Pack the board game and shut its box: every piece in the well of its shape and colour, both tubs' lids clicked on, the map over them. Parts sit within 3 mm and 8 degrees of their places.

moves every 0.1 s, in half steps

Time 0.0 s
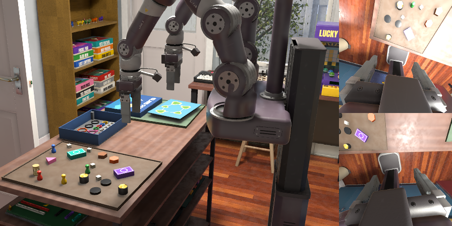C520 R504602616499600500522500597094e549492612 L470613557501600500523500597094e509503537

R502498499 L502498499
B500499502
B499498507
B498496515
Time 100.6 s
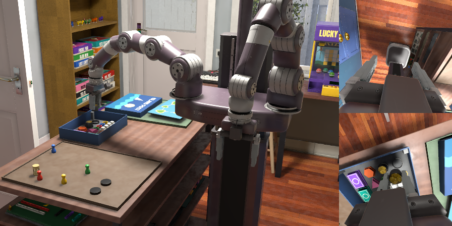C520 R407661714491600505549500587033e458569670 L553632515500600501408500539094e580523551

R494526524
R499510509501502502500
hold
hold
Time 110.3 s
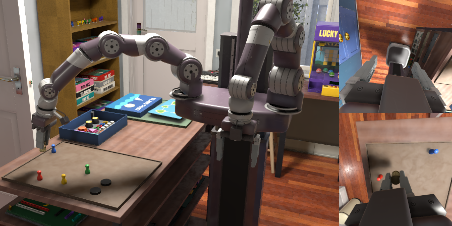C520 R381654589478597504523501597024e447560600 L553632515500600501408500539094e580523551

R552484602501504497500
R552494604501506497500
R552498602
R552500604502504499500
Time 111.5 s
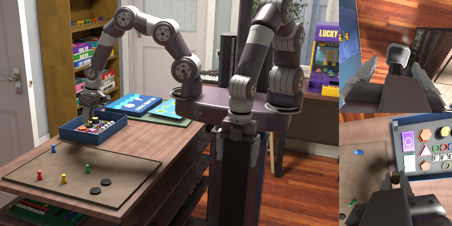C520 R411653653479598507531500595024e460540636 L553632515500600501408500539094e580523551

R552500602500504500500
R550500603500506500500
R550500605
R552502604502504499500
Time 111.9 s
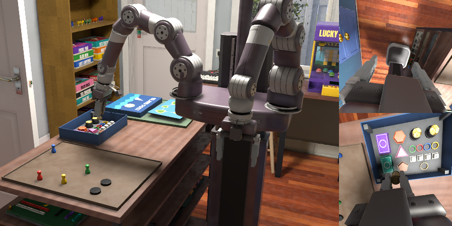C520 R420654674479598507533501594024e465540649 L553632515500600501408500539094e580523551

R552506602502504499500
R549514601502504499500
R547522595502504499500
R537532571502504499500
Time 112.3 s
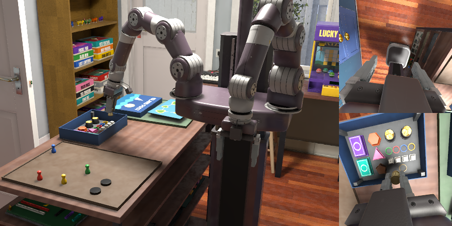C520 R430657694480598508536500593024e471543661 L553632515500600501408500539094e580523551

R525536546
R513526521
hold
hold
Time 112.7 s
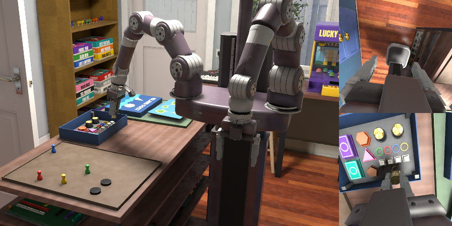C520 R432662698480598509537499593024e471548666 L553632515500600501408500539094e580523551

hold
hold
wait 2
R499498498
hold
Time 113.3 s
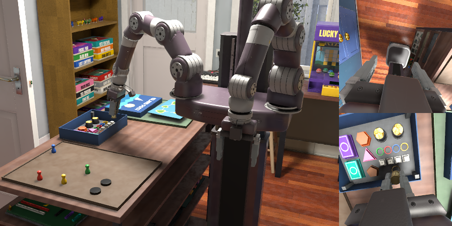C520 R432662698480598509537499593024e471548666 L553632515500600500408500539094e580523551

hold
hold
R504516499
R504534500
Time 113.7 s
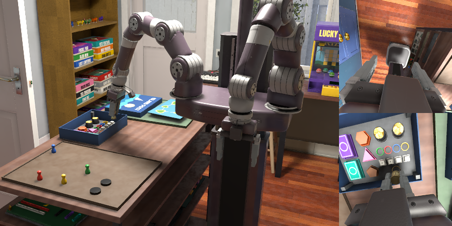C520 R432664697480598508537499593024e471549666 L553632515500600501408500539094e580523551

R503546501
R502544499500500500500
R501536497
R502526499
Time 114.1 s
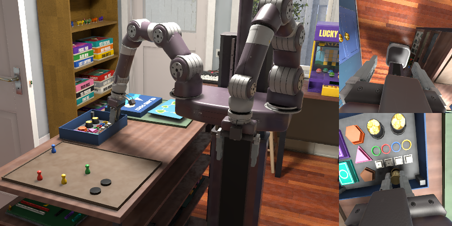C520 R432673698480598508537499593024e469556668 L553632515500600501408500539094e580523551

R502516499
R504512499
R502508499
R502506499500500500510
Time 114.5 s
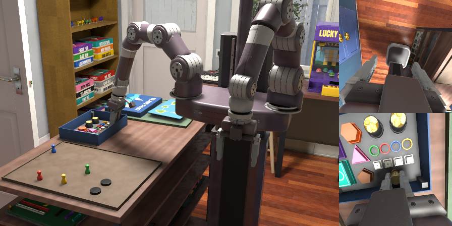C520 R432676698480598508537499593024e468559669 L553632515500600501408500539094e580523551

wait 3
R502498499
hold
hold
R502474499
R499446496
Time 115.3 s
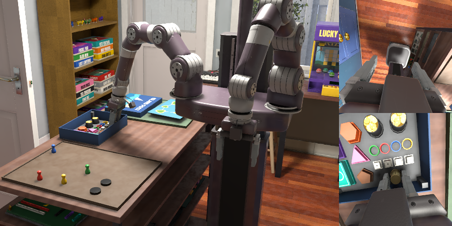C520 R432675698480598508536499593034e468558669 L553632515500600500408500539094e580523551

R490422485
R478416466499500498497
R459434441
R443460422499500496500
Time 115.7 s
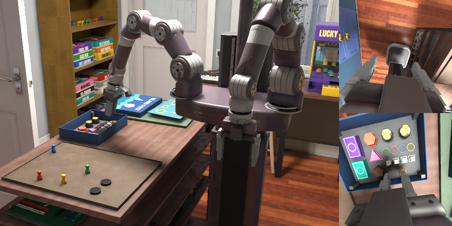C520 R427660691481598508537499593031e468546661 L553632515500600500408500539094e580523551

R434484410
R431494407497500497500
R431498407497500497500
R432498406497500497500
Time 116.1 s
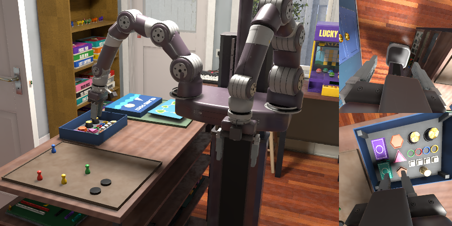C520 R413658672484598507537499593031e460545649 L553632515500600500408500539094e580523551

R433500408499500496500
R432500406
R432500406497498499500
R432502406497498497500
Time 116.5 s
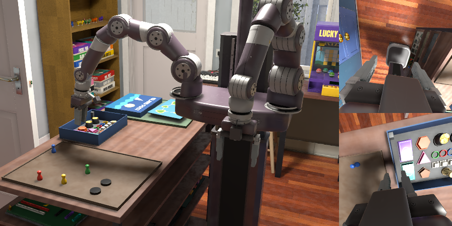C520 R399658653486599507537499593031e452549638 L553632515500600501408500539094e580523551

R433504408497500497500
R433506408497500497500
R433516408
R438526415497500499500
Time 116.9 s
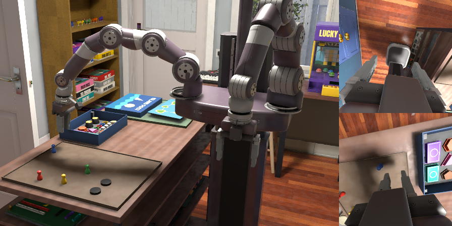C520 R385660634489599505536499593031e445559627 L553632515500600501408500539094e580523551

R455538436
R472542462
R489528483
hold
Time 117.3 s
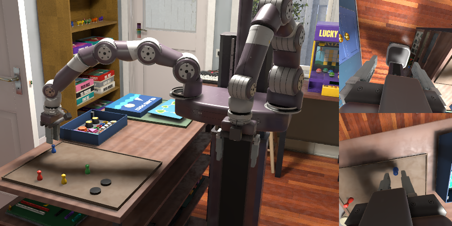C520 R378668624490599505537499593031e441570621 L553632515500600501408500539094e580523551

hold
hold
hold
hold
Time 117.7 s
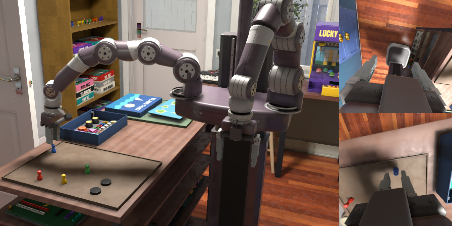C520 R378667624489599504537500593031e441570621 L553632515500600501408500539094e580523551

R501514502
R501528502
R503532501
R503524501
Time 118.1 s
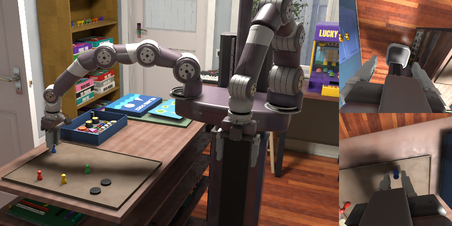C520 R378673625489599504537500593031e440574621 L553632515500600501408500539094e580523551

R503516501
R503506501
hold
hold
R503498501500500500469
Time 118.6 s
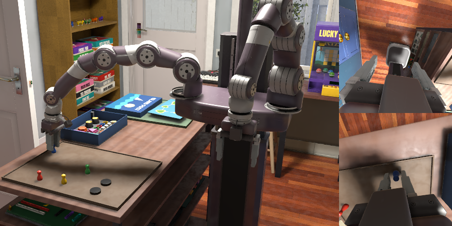C520 R378675625489599504537500593031e440576621 L553632515500600501408500539094e580523551

hold
hold
hold
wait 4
R505498502
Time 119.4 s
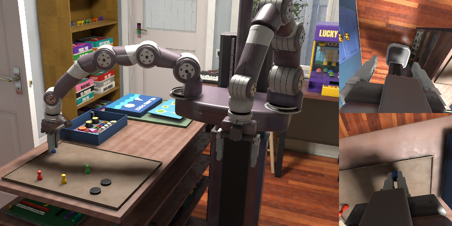C520 R377675625489599504537500593013e440576621 L553632515500600501408500539094e580523551

hold
hold
hold
R503472501
R503444503
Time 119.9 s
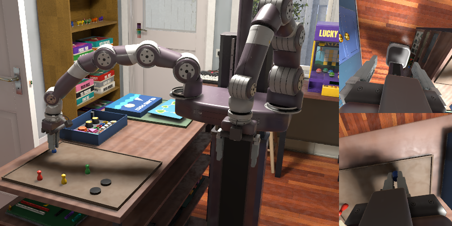C520 R378674625489599504537500593013e440575621 L553632515500600501408500539094e580523551

R508414514
R517404532
R530418559499504498500
R542446584
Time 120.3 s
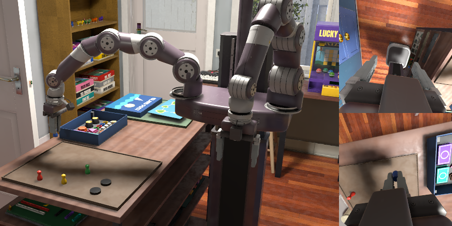C520 R381656631489599504537500593013e444559625 L553632515500600501408500539094e580523551

R549474601499506498500
R551488607500506500500
R551496607502506499500
R551498607502506499500
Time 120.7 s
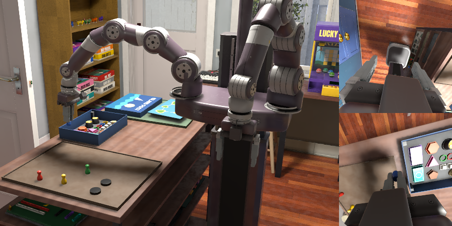C520 R390653652489599504541501591013e449552637 L553632515500600501408500539094e580523551

R551500607502506499500
R552500608500506500500
R552500608500506500500
R551500607502506499500
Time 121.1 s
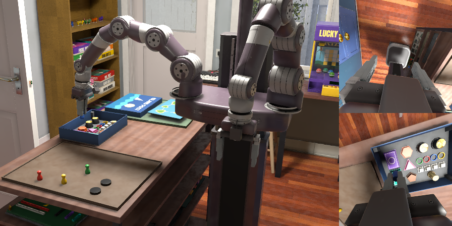C520 R401653674489599504545501590013e455551650 L553632515500600501408500539094e580523551

R550502605502506499500
R550504605502506499500
R550512605502506499500
R548520599502506499500
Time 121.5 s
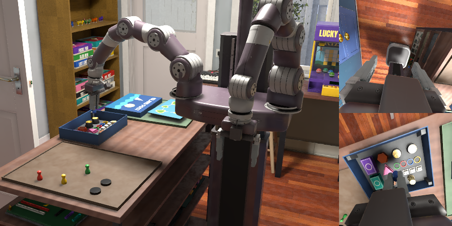C520 R411655696490599505548500588013e460554662 L553632515500600501408500539094e580523551

R537532576
R523538547
R511526522
hold
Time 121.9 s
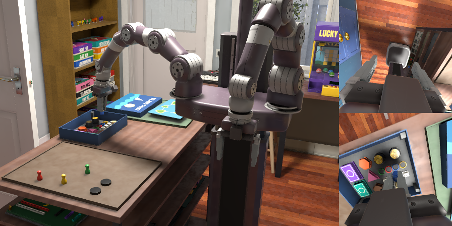C520 R416662708491599506550500587013e462560669 L553632515500600500408500539094e580523551

R501498497500502500500
hold
hold
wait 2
R499498498
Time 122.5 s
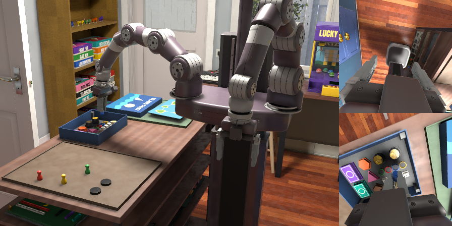C520 R416662708491599506550500586013e462561669 L553632515500600500408500539094e580523551

hold
hold
hold
R502516499
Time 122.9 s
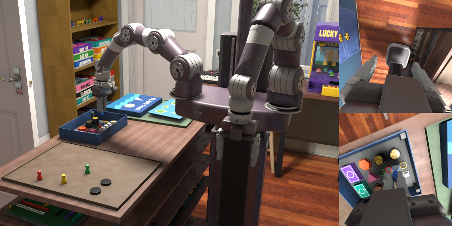C520 R416662708491599506550500586013e462561669 L553632515500600501408500539094e580523551

R501534497
R503546497
R502546499
R502536499
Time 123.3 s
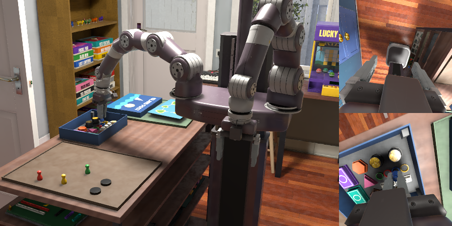C520 R416671708491599506550500586013e460567670 L553632515500600501408500539094e580523551

R502524499
R502516499
R502510499
R502508499
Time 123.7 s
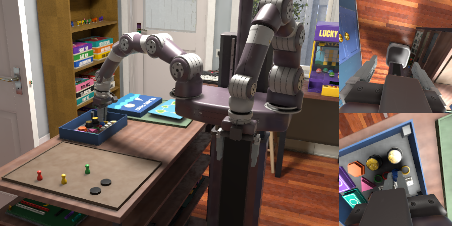C520 R416675708491599506550500586013e460571671 L553632515500600501408500539094e580523551

R502506499500500500510
hold
hold
hold
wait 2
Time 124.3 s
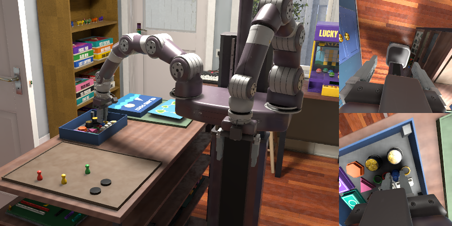C520 R416676708491599506550500586023e460572671 L553632515500600501408500539094e580523551

R502474499
R502446495501500502507
R504424477500498500500
R505420453499496498500
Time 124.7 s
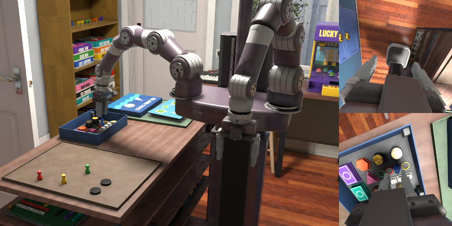C520 R416665705490599506550500587030e461563669 L553632515500600500408500539094e580523551

R506438422499492498500
R507462398499490498500
R510484384497490497500
R509494382496490495500
